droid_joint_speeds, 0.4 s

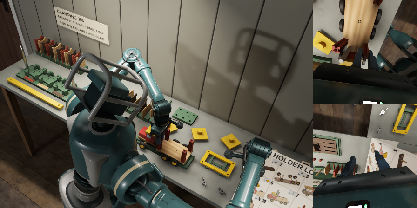R joints 118 76 -94 104 -78 110 -106, 389 -401 1043, 1 0 -100, 69 72 1, 56. L joints 108 19 -102 121 -78 76 34, 308 21 914, 0 0 -100, -90 -43 0, 17. Torso joints 324. Base. Camera -234 -693 1983, 43 59 -68, 83 -55 4

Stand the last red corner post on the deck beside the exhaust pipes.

[0.00, 0.00, 0.00, 0.00, 0.00, 0.00, 0.00, 0.49, 0.00, 0.00, 0.00, 0.00, 0.00, 0.00, 0.00, 0.71, 0.000, 0.000, 0.000, 0.000]
